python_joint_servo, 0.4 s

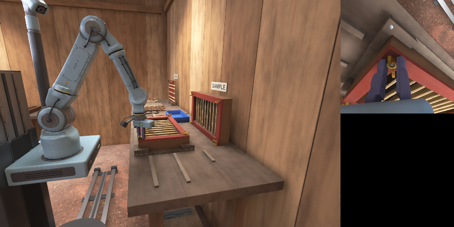R joints 4 23 4 134 -11 27 -55, 417 -3 92, 0 0 -100, -79 61 0, 16. Torso joints 499. Base. Camera 403 -790 391, 21 95 -23, 98 -21 0
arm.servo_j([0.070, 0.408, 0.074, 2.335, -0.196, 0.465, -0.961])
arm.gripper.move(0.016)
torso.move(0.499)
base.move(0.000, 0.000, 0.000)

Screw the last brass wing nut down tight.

arm.servo_j([-0.004, 0.410, -0.012, 2.328, -0.109, 0.468, -0.726])
arm.gripper.move(0.000)
